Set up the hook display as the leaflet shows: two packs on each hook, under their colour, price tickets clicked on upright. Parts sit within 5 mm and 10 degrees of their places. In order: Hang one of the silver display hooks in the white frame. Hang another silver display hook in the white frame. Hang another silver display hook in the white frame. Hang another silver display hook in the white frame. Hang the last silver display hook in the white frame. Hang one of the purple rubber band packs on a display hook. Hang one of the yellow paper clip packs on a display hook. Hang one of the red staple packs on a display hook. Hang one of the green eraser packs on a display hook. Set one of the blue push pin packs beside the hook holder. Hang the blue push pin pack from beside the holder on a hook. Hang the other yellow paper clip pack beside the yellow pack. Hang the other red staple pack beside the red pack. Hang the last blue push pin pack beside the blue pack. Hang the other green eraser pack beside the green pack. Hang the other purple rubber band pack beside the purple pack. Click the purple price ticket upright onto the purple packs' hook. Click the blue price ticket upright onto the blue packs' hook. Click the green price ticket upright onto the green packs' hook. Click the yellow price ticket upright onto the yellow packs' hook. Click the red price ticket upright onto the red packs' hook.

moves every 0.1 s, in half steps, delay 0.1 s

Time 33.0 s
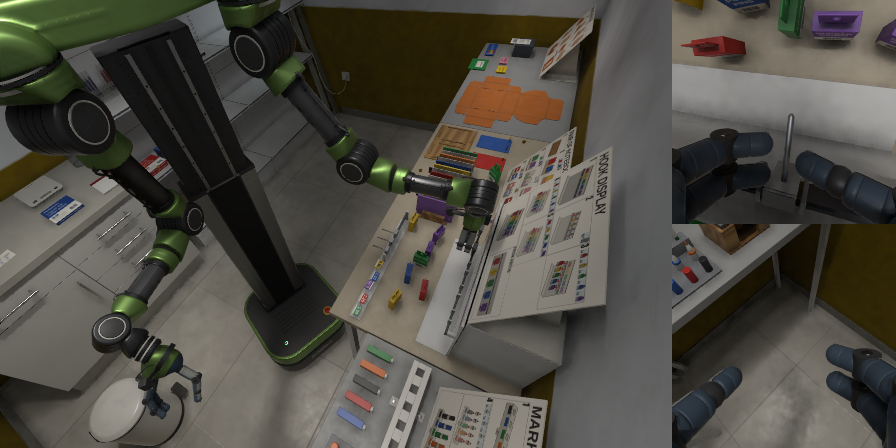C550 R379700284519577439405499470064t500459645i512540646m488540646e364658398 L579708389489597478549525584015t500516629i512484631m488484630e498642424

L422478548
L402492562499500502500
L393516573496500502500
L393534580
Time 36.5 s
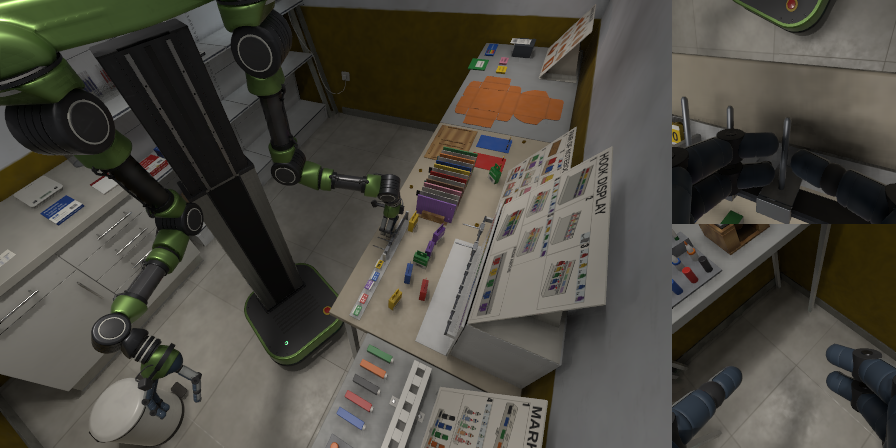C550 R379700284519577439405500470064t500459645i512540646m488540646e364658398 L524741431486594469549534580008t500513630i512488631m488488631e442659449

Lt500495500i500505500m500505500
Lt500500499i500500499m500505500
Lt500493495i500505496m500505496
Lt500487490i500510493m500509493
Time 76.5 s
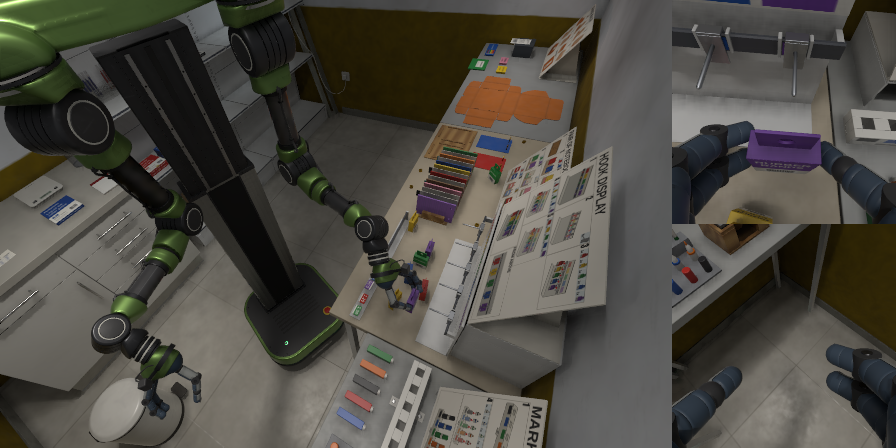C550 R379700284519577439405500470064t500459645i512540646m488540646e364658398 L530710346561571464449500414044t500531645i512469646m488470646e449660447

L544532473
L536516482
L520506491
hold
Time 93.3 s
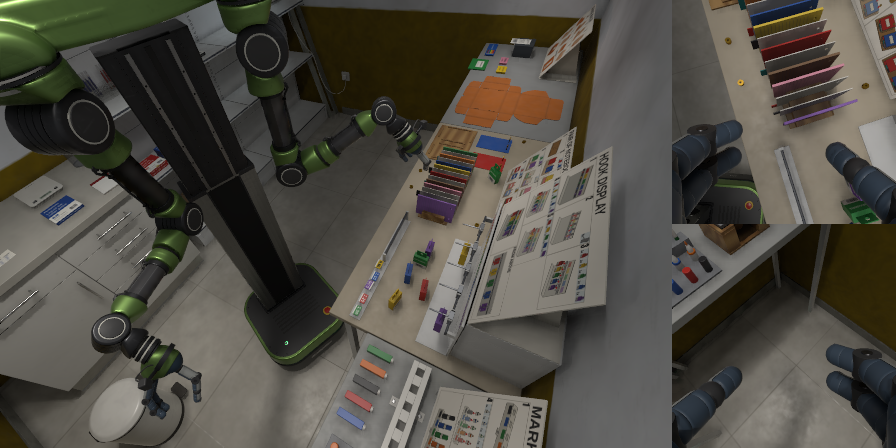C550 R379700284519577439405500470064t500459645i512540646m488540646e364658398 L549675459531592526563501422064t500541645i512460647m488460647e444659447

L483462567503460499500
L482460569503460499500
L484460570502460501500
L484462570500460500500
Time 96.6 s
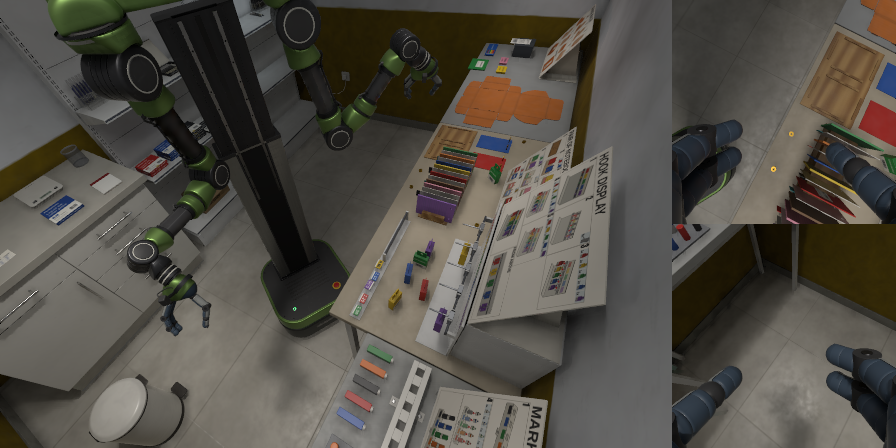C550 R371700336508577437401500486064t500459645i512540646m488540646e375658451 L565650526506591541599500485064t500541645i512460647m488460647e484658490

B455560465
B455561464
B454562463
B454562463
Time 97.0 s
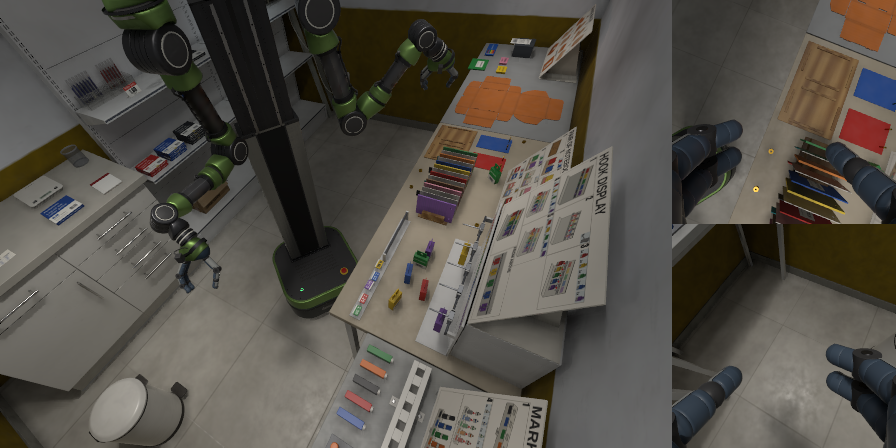C550 R371700368502577436400500496064t500459645i512540646m488540646e387658482 L583650537510591540597500476064t500541645i512460647m488460647e499658510

B454562463
B455561464
B456560465
B457558466
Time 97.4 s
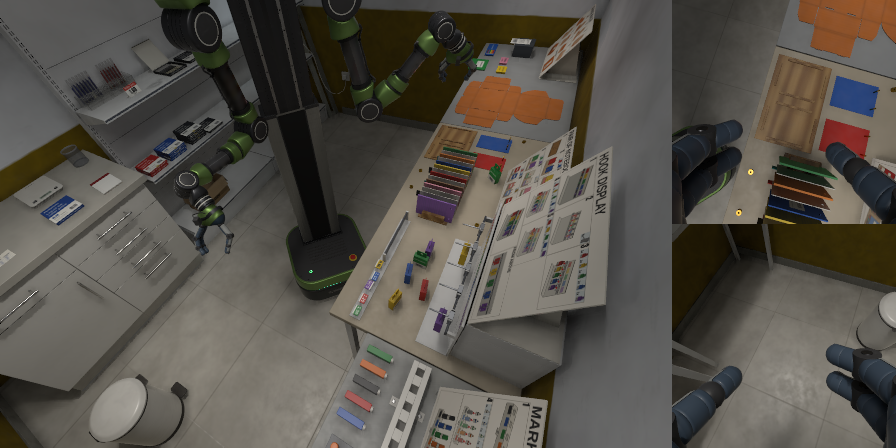C550 R374700402495577436400500507064t500459645i512540646m488540646e402658513 L603650547514591538594500465064t500541645i512460647m488460647e516658529

B459555467
B460553469
B463550471
B465546472
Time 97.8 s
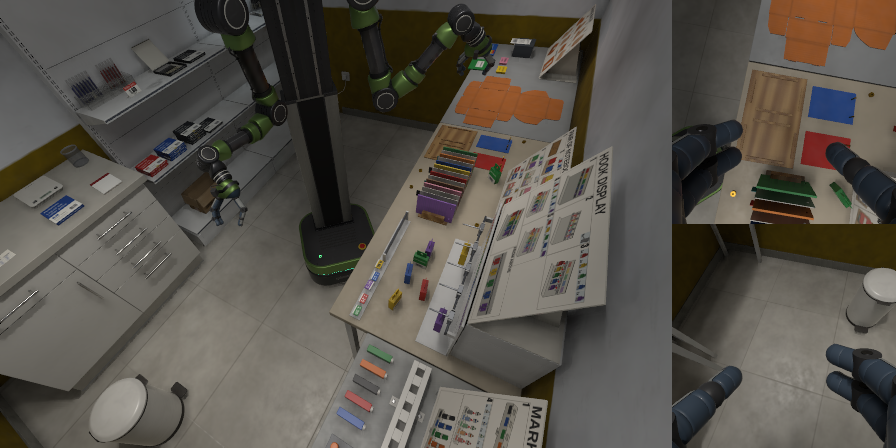C550 R380700431489577437401500516064t500459645i512540646m488540646e418658539 L622650554518591537590500457064t500541645i512460647m488460647e534658544

B468542474
L497498498 B471538477
B474534480
B478529483
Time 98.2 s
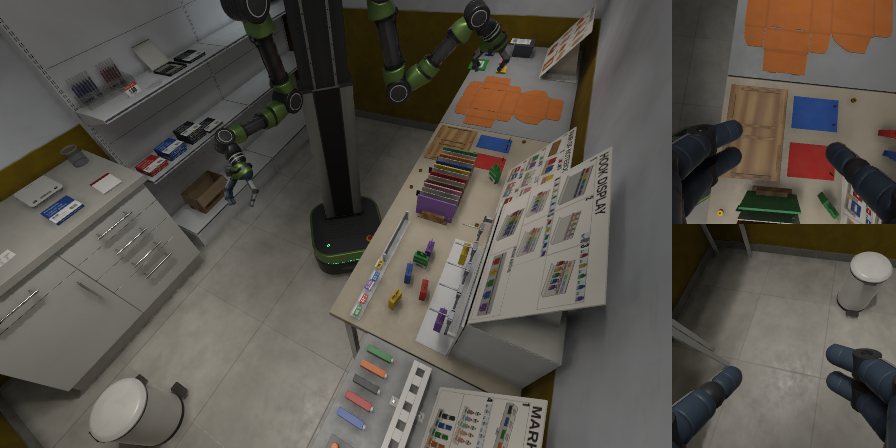C550 R386700454484577438403499524064t500459645i512540646m488540646e432658559 L637650559520591535587500450064t500541645i512460647m488460647e548658555

B481524486
B485519489
B489514492
B494509495
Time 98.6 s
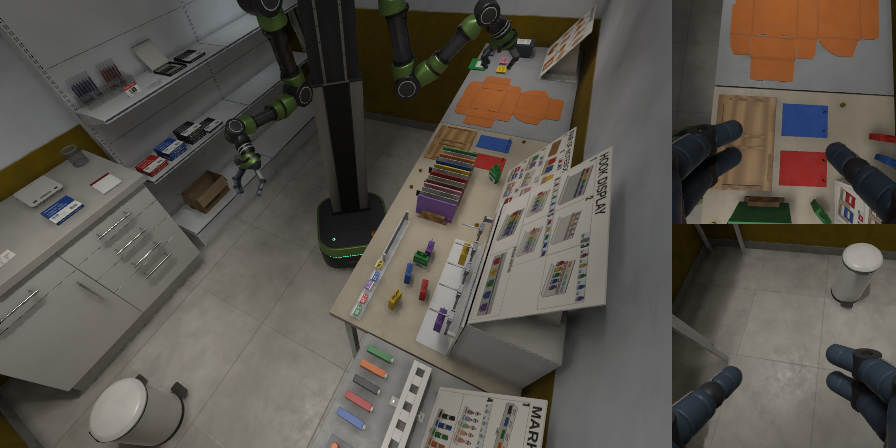C550 R391700467482577439404499528064t500459645i512540646m488540646e441658570 L646650561522591534584500446064t500541645i512460647m488460647e557658561

hold
hold
hold
hold
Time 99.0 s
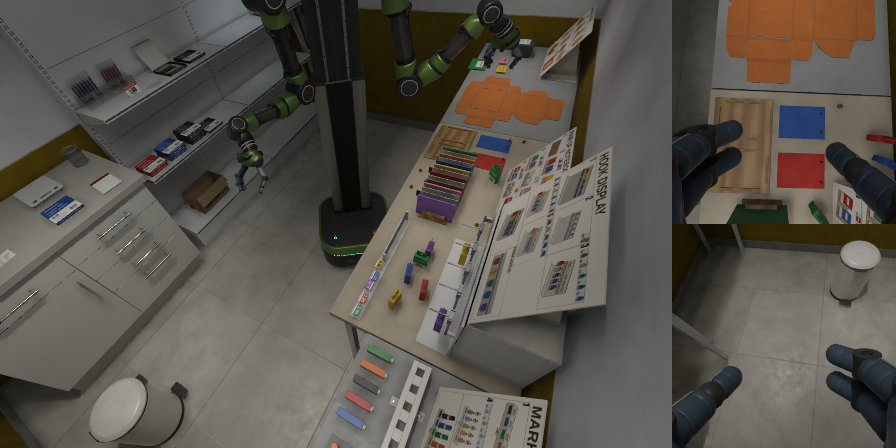C550 R392700469481577439404499529064t500459645i512540646m488540646e444658572 L648650561522591534584500446064t500541645i512460647m488460647e559658562

hold
hold
hold
R499506502e500506500 L499506502e500506500
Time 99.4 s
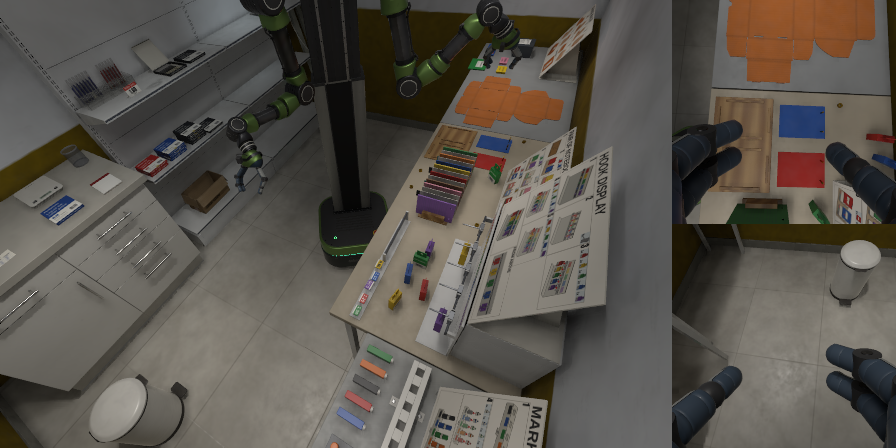C550 R392700469481577439404500529064t500459645i512540646m488540646e443658572 L648650561522591534584500446064t500541645i512460647m488460647e559658562

R497516501e500516500 L497516501e500516500
R497530501e500530500 L497528501e500530500
R497542501e500542500 L497540501e500542500
R499554502e500550500 L499554502e497550501
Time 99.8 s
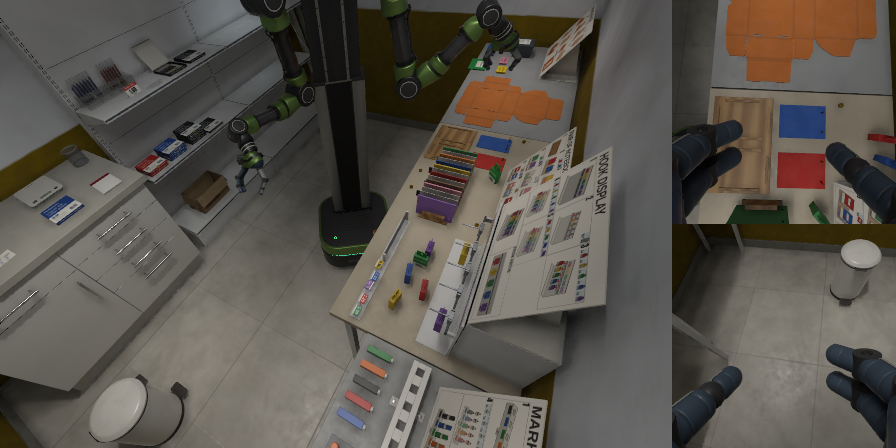C550 R392702469481577439404500529064t500459645i512540646m488540646e444660572 L648652561522591534584500446064t500541645i512460647m488460647e559660562

R499562502e500554500 L499562502e492554502
R499562502e500554500 L499562502e492554502
R499558502e500552500 L499558502e495554501
R499556502e500552500 L499554502e497552501
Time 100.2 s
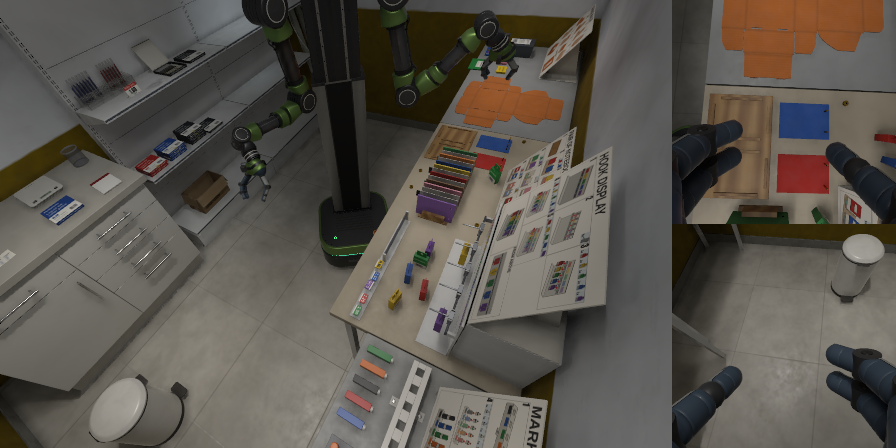C550 R392712469481577439404500529064t500459645i512540646m488540646e444669572 L648662561522591534584500446064t500541645i512460647m488460647e558669562

R499552502e500552500 L499550502e500552500
R499552502e500552500 L498550503e500552500
R499548502e500552500 L498548503e503552499
R499550502e500552500 L499550502e500552500
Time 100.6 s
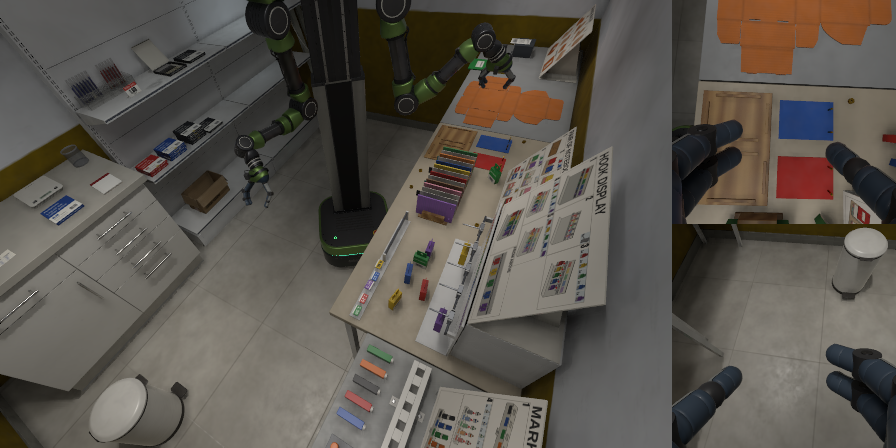C550 R392721469481577439404500529064t500459645i512540646m488540646e444677572 L648671561522591534584500446064t500541645i512460647m488460647e558678562

R499548502e500552500 L499548502e503552499
R499552502e500552500 L499550502e500552500
R499552502e500552500 L497552501e500552500
R499554502e500552500 L497552501e500552500
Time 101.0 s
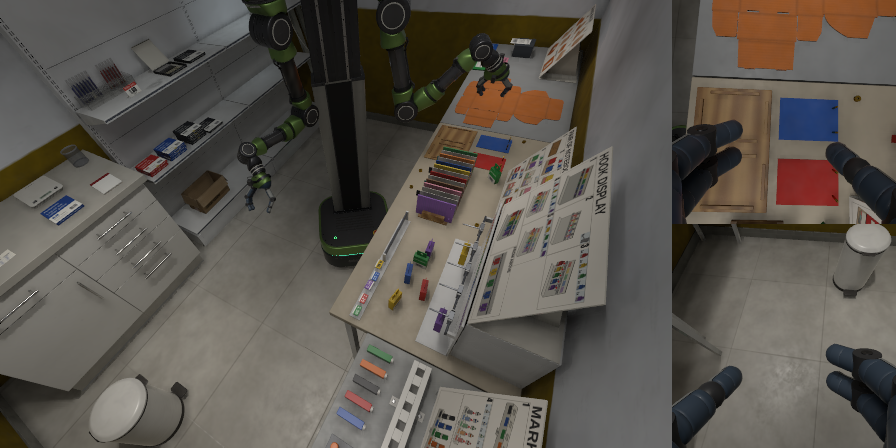C550 R392730469481577439404500529064t500459645i512540646m488540646e444686572 L648680561522591534584500446064t500541645i512460647m488460647e558687562

R499552502e500552500 L497552501e500552500
R499552502e500552500 L499550502e500552500
R500550500e500552500 L499550502e500552500
R500550500e500552500 L499550502e502552501
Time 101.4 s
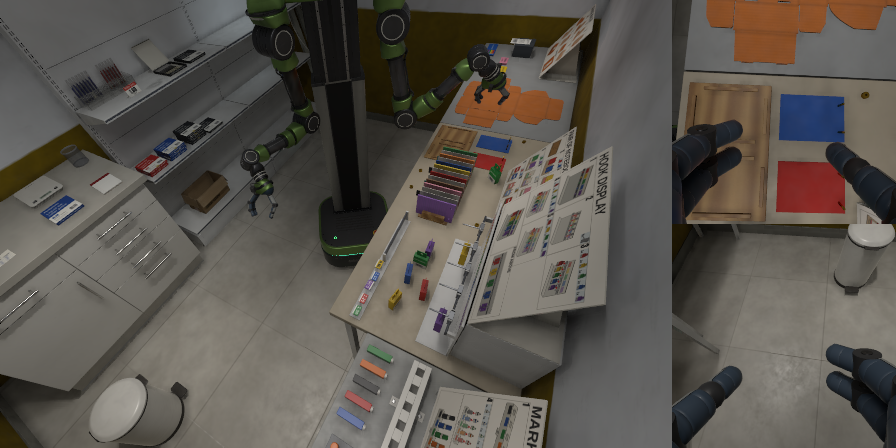C550 R392739469481577439404500529064t500459645i512540646m488540646e444695572 L648689561522591534584500446064t500541645i512460647m488460647e558695562

R499550502e500552500 L499550502e502552501
R499546502e500552500 L499546502e504552500
R499538502e500552500 L499538502e511550497
R499526502e500540500 L499526502e510538499
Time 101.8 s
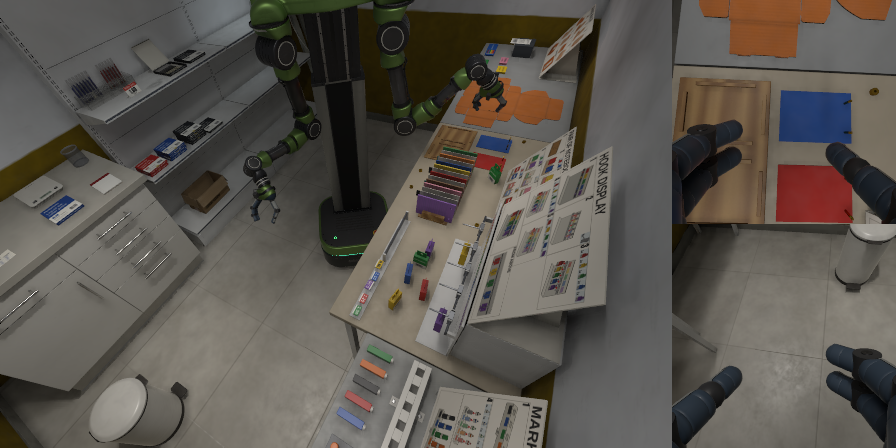C550 R392748469481577439404500529064t500459645i512540646m488540646e444704572 L648697561522591534584500446064t500541645i512460647m488460647e558704562

hold
hold
hold
L524508491
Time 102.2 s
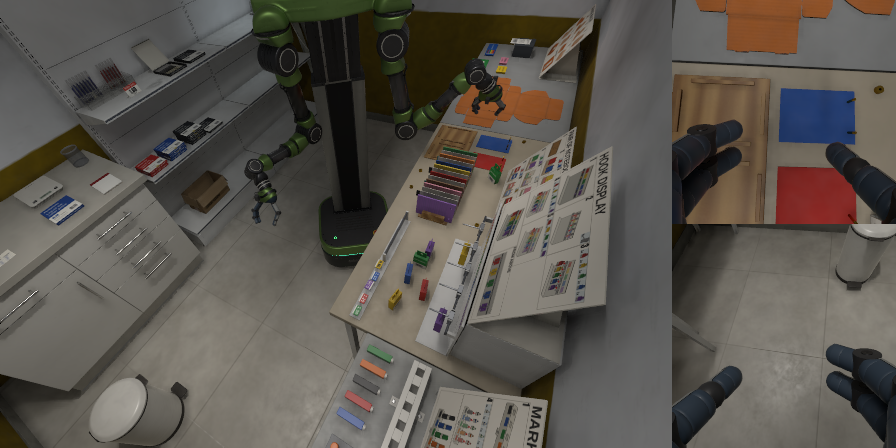C550 R392751469481577439404499529064t500459645i512540646m488540646e444709572 L648701561522591534584500446064t500541645i512460647m488460647e559709562

L552518480
L585526465
R500500500 L604534456499498502500
L614536447
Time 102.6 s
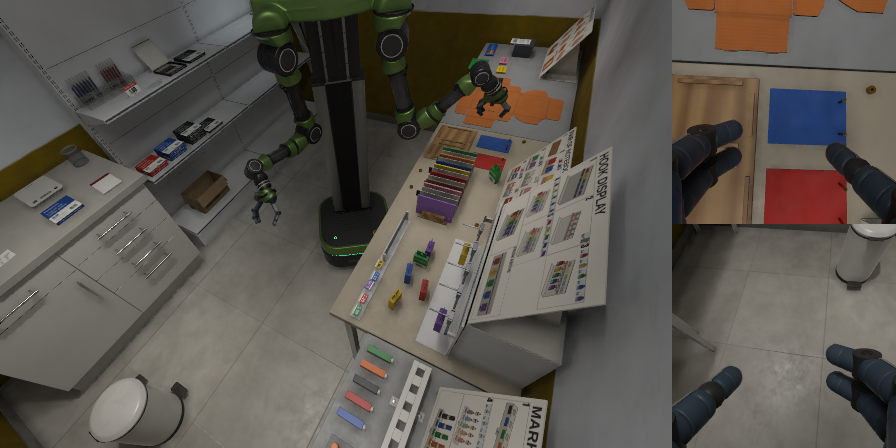C550 R392751469481577439404500529064t500459645i512540646m488540646e444709572 L655703558522591534584500446064t500541645i512460647m488460647e564708561

L617536442498498499500
L617534438
L616534432
L614534429
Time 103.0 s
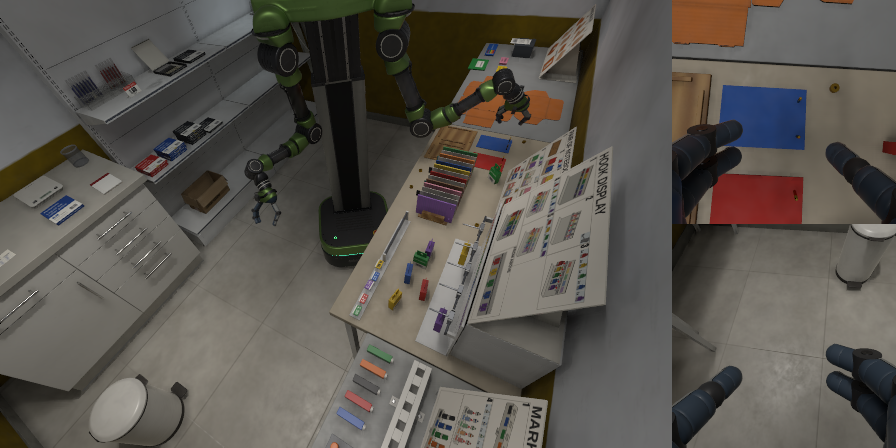C550 R392751469481577439404500529064t500459645i512540646m488540646e444709572 L675709548520592535585501447064t500541645i512460647m488460647e577703556

L609532424499502497500
L607530420499504497500
L600528416
L589524418499504497500
